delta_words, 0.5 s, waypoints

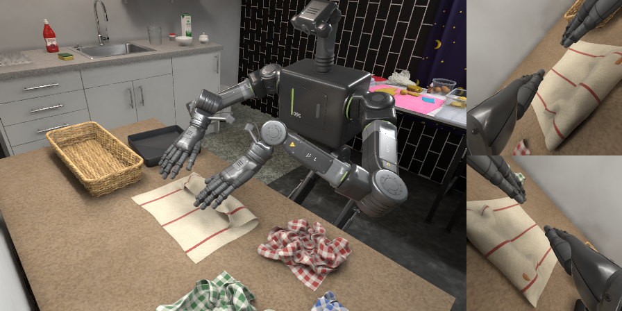R -119 525 819, -2 100 -3, -55 -4 -83, 29, tips 55 104 74, 27 144 97, 4 153 102, -17 144 98, -40 123 85. L 12 526 672, -4 100 -2, 90 4 44, 28, tips 56 -104 74, 26 -141 100, 4 -153 102, -18 -145 98, -40 -123 85. Base. Camera 603, 2 50 87, 100 -4 0

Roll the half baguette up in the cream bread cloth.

R right 50 down 33 away 28 tipnear 12 ccw 2 tipleft 7 close 1t501500500i500500500r500500500l500500500 L right 37 down 33 away 44 tipnear 6 cw 1 tipleft 12 open 1t500501500i500497496m500500500r500500500l500500499 B500500500
